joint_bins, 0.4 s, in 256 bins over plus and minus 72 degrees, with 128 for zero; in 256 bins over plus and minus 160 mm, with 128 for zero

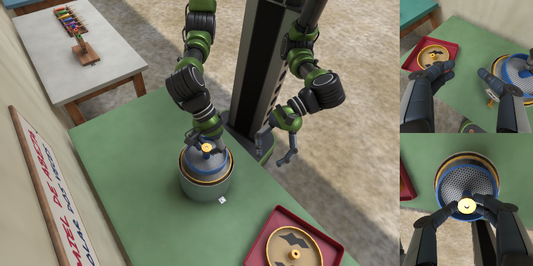R joints -35 35 70 34 -84 123, 561 186 227, 0 0 -100, 8 -100 0, 26, tips 0 -22 145, 12 20 147, -12 21 147. L joints 37 -16 127 55 -84 57, 478 355 254, 74 19 -64, 25 -97 0, 42, tips 0 30 146, 12 -29 147, -12 -29 147. Torso joints 699. Base. Camera 872 429 840, -45 -39 -81, -66 75 0

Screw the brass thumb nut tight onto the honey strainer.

124 122 138 106 143 169 14 128 150 115 128 110 120 128 110 119 128 128 128 128 128 128 85 128 128 128 128 128 128 128 128 128 128 128 128 128
